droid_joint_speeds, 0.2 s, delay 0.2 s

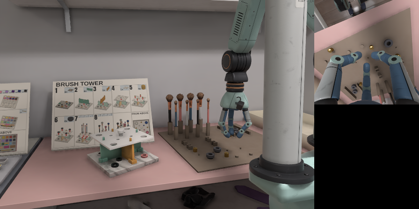R joints -5 28 127 2 23 -39, 370 36 95, -4 2 -100, 74 67 -2, 27, tips 0 -22 147, 19 11 146, -19 11 147. Torso joints 313. Base. Camera -365 461 369, 96 -20 -20, -21 -98 -2

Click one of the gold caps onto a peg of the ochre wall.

[0.57, 0.11, 0.03, 0.00, -0.10, -0.14, 0.81, 0.000, 0.000, 0.000, 0.000, 0.000, 0.000, 0.000, 0.000, 0.000, 0.000, 0.000, 0.000, 0.00]
